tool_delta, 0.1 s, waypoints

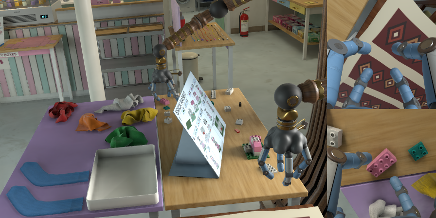R -67 865 2117, 0 100 0, -81 0 -59, 57, tips 0 -38 179, 146 0 158, 0 38 179, -146 0 157. L 344 750 1070, 0 100 0, 100 0 -9, 60, tips 0 40 179, 40 0 179, 0 -40 179, -40 0 179. Base. Camera 909, -3 41 91, 100 8 0

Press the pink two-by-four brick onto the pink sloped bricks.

R500500516500499499491t500505500i500500500m500494500r500500500 L500500500500500501501i500500500m500500500r500500500 B500500500
